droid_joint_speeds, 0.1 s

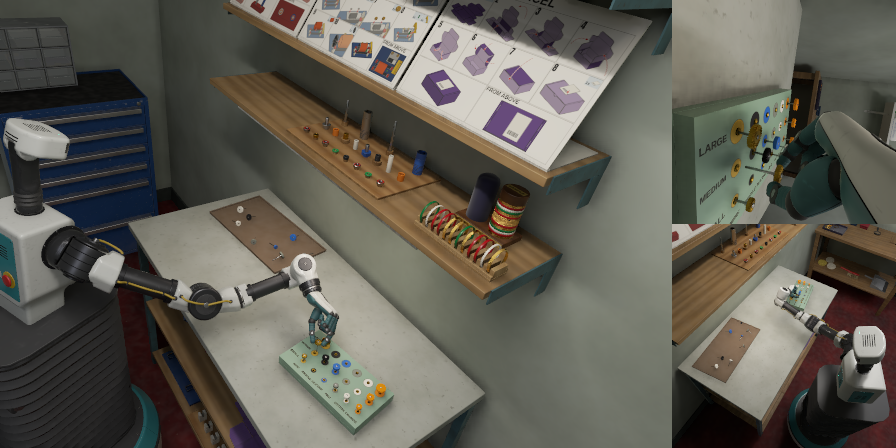R joints 51 45 47 -30 -94 19, 360 -744 87, -75 -23 -63, 28 -96 1, 8, tips 15 30 124, 16 62 125, 7 45 65, -10 42 58, -22 41 53. Torso joints 238. Base. Camera -542 -1162 1189, 75 35 -57, 50 -86 13

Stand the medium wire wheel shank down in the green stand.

[-0.13, 0.01, 0.15, 0.02, -0.04, 0.07, 1.00, 0.000, 0.000, 0.000, 0.000, 0.000, 0.000, 0.000, 0.000, 0.000, 0.000, 0.000, 0.000, 0.000, 0.000, 0.000, 0.000, 0.000, 0.000, 0.00]
